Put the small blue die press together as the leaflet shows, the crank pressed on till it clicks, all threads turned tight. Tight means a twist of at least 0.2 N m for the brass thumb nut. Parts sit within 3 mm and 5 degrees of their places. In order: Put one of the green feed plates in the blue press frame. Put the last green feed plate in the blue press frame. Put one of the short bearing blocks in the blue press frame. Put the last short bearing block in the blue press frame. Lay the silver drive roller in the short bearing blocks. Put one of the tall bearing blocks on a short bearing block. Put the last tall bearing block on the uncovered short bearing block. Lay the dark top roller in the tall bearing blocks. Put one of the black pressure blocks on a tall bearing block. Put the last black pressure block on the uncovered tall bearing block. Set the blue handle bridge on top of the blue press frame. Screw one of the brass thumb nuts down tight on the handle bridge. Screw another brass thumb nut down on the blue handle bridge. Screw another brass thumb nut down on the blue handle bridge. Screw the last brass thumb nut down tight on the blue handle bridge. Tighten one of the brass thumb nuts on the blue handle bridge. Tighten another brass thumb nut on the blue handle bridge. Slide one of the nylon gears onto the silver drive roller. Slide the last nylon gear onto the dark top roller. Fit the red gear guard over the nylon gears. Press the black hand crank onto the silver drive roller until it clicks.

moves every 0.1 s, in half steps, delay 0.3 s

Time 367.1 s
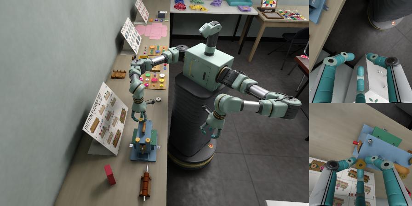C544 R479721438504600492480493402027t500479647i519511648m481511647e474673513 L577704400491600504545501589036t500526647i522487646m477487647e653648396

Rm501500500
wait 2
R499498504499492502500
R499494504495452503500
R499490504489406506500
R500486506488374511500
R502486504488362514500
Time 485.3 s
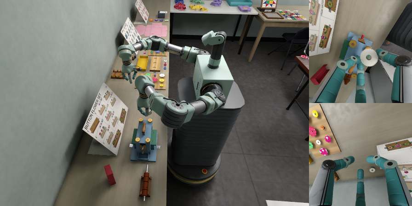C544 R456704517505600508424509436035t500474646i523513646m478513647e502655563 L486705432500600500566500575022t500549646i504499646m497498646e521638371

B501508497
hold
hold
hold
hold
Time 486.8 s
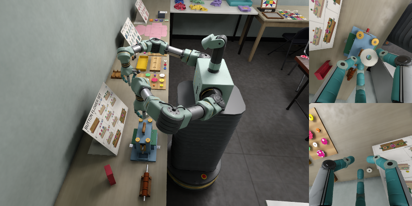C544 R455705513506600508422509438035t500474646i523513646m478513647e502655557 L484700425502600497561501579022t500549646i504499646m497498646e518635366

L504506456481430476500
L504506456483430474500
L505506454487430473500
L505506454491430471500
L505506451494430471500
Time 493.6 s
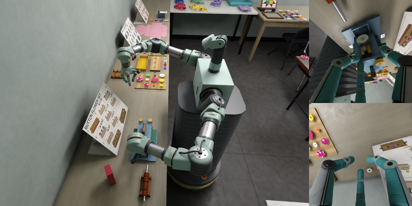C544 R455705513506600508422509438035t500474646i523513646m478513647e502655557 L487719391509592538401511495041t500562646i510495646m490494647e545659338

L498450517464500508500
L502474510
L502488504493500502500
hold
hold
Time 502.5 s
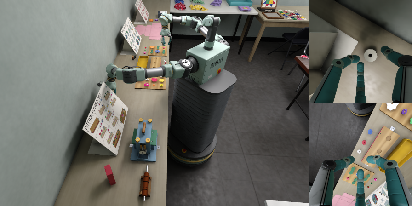C544 R528704662509600502401509511035t500474646i523513646m478513647e593655661 L411749515479593469417500555041t500562646i510495646m490494647e464669482

L503524500
L503510500
hold
hold
hold
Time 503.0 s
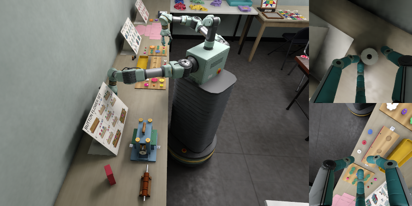C544 R528705663509600502401509511035t500474646i523513646m478513647e593655661 L411758516479593469417500556041t500562646i510495646m490494647e463672484

Lt500490500i496502500m505503500
hold
Lt500491500i496502500m505503500
Lt500494500i495502500m504502499
Lt500494500m503501499
Lt500495500
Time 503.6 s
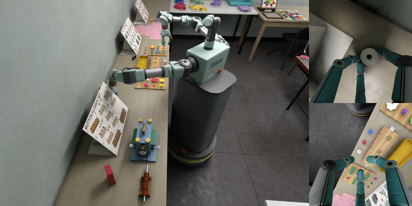C544 R528705663509600502401509511035t500474646i523513646m478513647e593655661 L411759516479593469417500556032t500555646i508496647m493496647e463672485

Lt500497500i494503497m506503497
L503492500t500491500i487507492m513507492
L506472500t500485498i481511486m520511486
L510448504501500498500t500483498i480511485m521511485
L524420515507498495500t500483497i479511485m522511485
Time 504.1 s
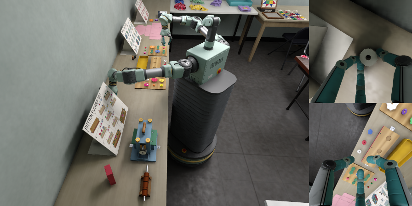C544 R528705663509600502401509511035t500474646i523513646m478513647e593655661 L411759516479593469417500556026t500550647i506497648m494497647e463672485

L540402530512500492500m519511487
L552392537518500489500
L560390541519500487500
L561390542520500486500m518511486e510462482
L563390544519500484500
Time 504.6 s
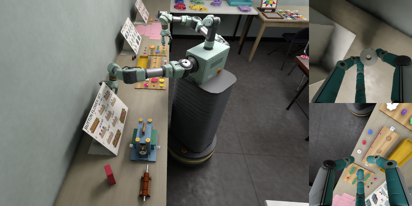C544 R528705662509600502401509511035t500474646i523513646m478513647e593655661 L416742521483595475417500556022t500549647i505498647m498498646e465666479

L563390544519500484500
L563392544519500484500
L560398541520500486500
L552406537518500489500
L540428527513500491500
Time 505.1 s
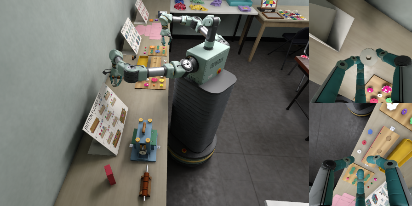C544 R528705663509600502401509511035t500474646i523513646m478513647e593655661 L429721530492599488417500556022t500549647i505498647m498498646e467660475

L528450519508500494500
L516474509
hold
hold
hold
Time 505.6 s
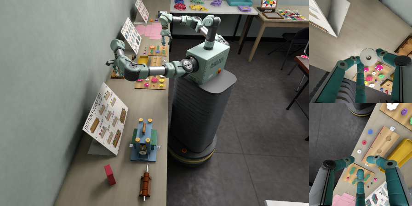C544 R528705662509600502401509511035t500474646i523513646m478513647e592655661 L438705537499600499417500556022t500549647i505498647m498498646e469655474

B498503505
B491511518
B482522536
B474531551
B469537560
B468537560
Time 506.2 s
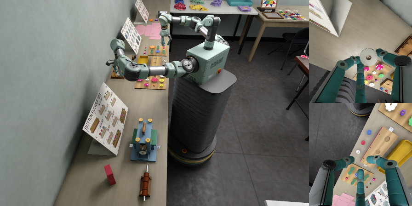C544 R523705658509600501401509507035t500474646i523513646m478513647e585655655 L438704530499600498415500553022t500549647i505498647m498498646e471655461

L503496500501500498500 B472533553
B480524539
B490512521
B495508513
B494515522
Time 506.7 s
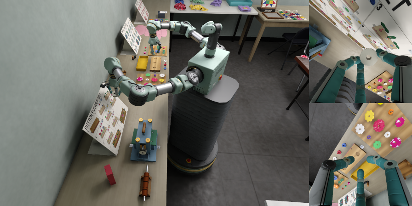C544 R498704613509599505401509487035t500474646i523513646m478513647e561655627 L440705470500600501406500535022t500549647i505498647m498498646e486655416

B488528539
B483539554
B480545561
B480544560
B483538551
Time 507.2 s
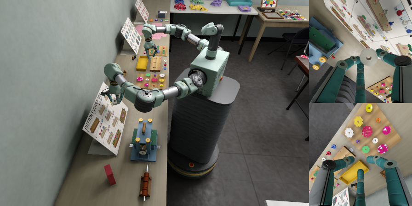C544 R489706603508600503403509480035t500474646i523513646m478513647e551655617 L443703455500600498404501527022t500549647i505498647m498498646e492655401

B489526536
B495512518
B498508513
L499496510497500500500 B497517524
B495532541
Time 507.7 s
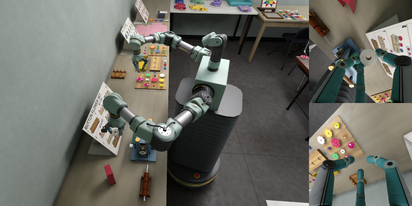C544 R471704551507599507409510460035t500474646i523513646m478513647e528656583 L455705397500600501400500507022t500549647i505498647m498498646e512654359

B493543554
B492548561
B492546560
B493539550
B495526534
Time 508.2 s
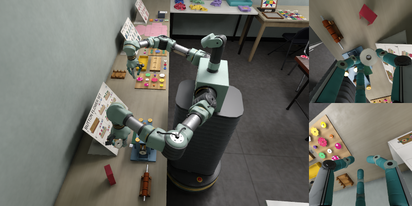C544 R459705521507600507415509449035t500474646i523513646m478513647e510655553 L464705367500600499400500494022t500549647i505498647m498498646e530655331

B498512516
hold
hold
hold
hold
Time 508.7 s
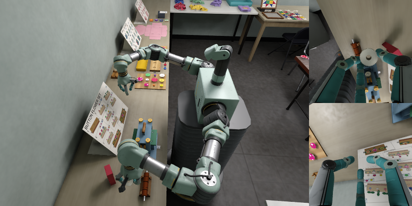C544 R454704488505600508422509438035t500474646i523513646m478513647e501655534 L479704336500600500402500481022t500549647i505498647m498498646e544654313

hold
hold
L503494505
hold
hold
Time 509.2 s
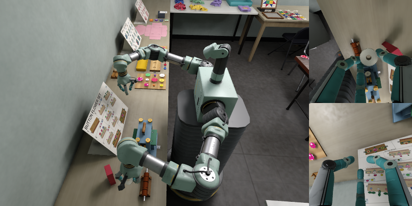C544 R453704488506600508422509438035t500474646i523513646m478513647e500655533 L478705336500600500402500481022t500549647i505498647m498498646e544655313

hold
hold
L506484508506500500500
L509476521514502499500
L515496547535502496500
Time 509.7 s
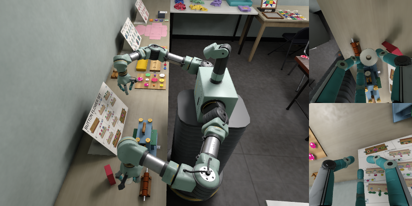C544 R453705489506600508422509438035t500474646i523513646m478513647e500655533 L478704337500600500402500481022t500549647i505498647m498499646e544655313

L521532571555504495500
L525560585570504492500
L525570590576504492500
L527572592577504490500
R503498503 L528574596577504490500
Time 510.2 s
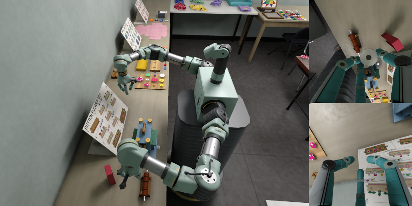C544 R453705489506600508422509438035t500474646i523513646m478513647e501655533 L480706346503597523402507484022t500549647i505498647m498498646e546660311

L527574597577502490500
L528574596577502490500
L525570590573502489500
L522564582564502490500e457546519
L516544567545500494500
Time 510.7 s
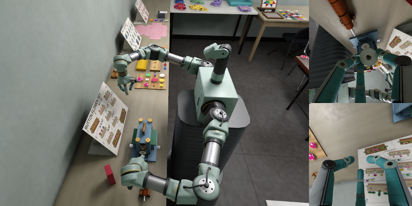C544 R453705489506600508422509438035t500474646i523513646m478513647e501655533 L486722368512568572402521496022t500549647i505498647m498498646e547672310

L512524547524500497500
L508506528
hold
L503496505
hold
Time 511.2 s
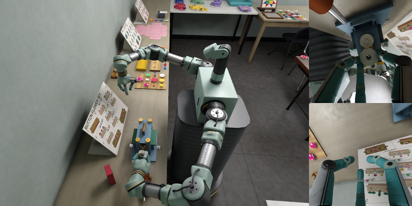C544 R453705489506600508422509438035t500474646i523513646m478513647e501655533 L489732383516537592404526506022t500549647i505498647m498499646e541679313

hold
hold
hold
hold
hold
L500496506502500501500
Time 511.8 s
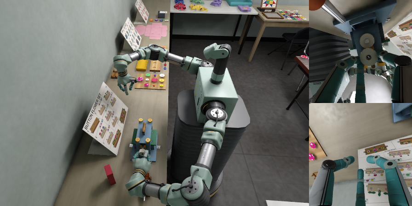C544 R453705489506600508422509438035t500474646i523513646m478513647e501655533 L489732384516536592404526506022t500549647i505498647m498498646e541679313

L499496507
hold
L500496506
L501496508
L503496515
L504498517
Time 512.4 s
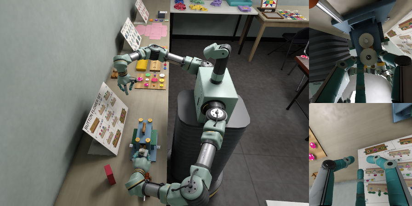C544 R453705489506600508422509438035t500474646i523513646m478513647e501655533 L489732385516536592404526507022t500549647i505498647m498499646e541679313

L506498518
L503498518
L504496520
L503496521
L504498520
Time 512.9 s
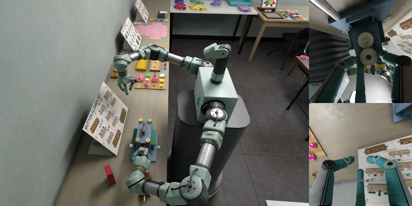C544 R453705489506600508422509438035t500474646i523513646m478513647e501655533 L489732388516536592404526507022t500549647i505498647m497499646e540679313

L503498518
L503498515
L504496511
hold
hold
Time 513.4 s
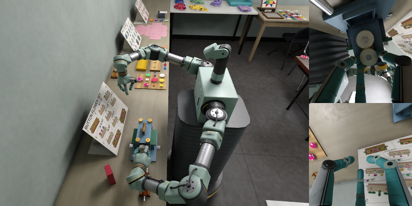C544 R453705489506600508422509438035t500474646i523513646m478513647e501655533 L489732392516536592404526507022t500549647i505498647m497498646e539679314

hold
Lt500493499i487507491m512507491
Lt500514499i504497500m496498500
Lt500514499
L502498501t500514498m496497500
Lt500508499i504497500m496497500
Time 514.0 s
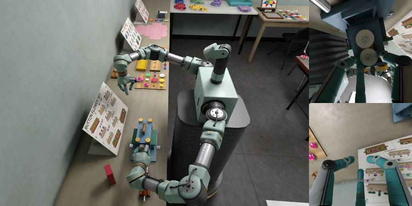C544 R453705489506600508422509438035t500474646i523513646m478513647e501655533 L489732392516536592404526507024t500552646i505498646m497499646e539679314

Lt500502501i502498500m496497501
Lt500498502i501499500
hold
Lt500497500
hold
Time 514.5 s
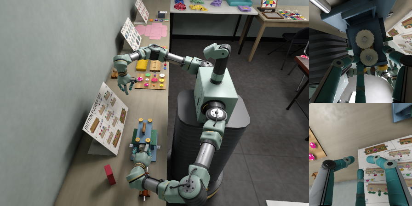C544 R453705489506600508422509438035t500474646i523513646m478513647e501655533 L489732392516536592404526507042t500565646i510494647m491495646e539679314

Lt500499500
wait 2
L501496480t500481500i527485500m473484500
L497494458
L486478446494508500500m476486499
L474462451487518502500
L451458453474536509500
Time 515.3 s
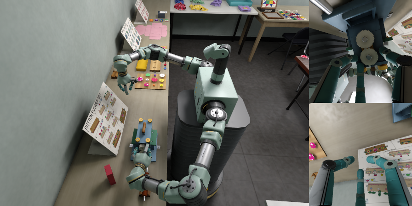C544 R453705489506600508422509438035t500474646i523513646m478513647e501655533 L489732389516536592404526507057t500549647i526485648m474485648e540679313

L431464451463552513500i502499500e383456568
L417468449456562517500e362442598
L414468450455564522500
L415468448457564526500
L420466446460564531500
